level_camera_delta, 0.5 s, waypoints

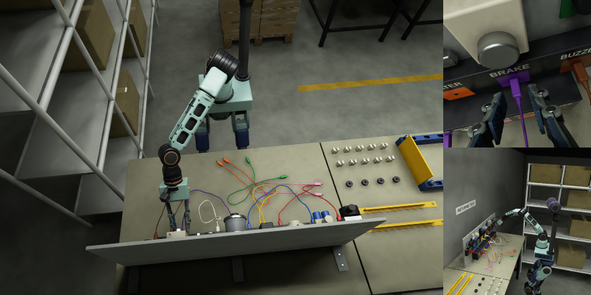R -178 963 260, 7 77 -64, -99 0 -10, 34. Base. Camera 1164, -3 85 53, 100 3 0

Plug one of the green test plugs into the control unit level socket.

R518478586519553497500 B500500500
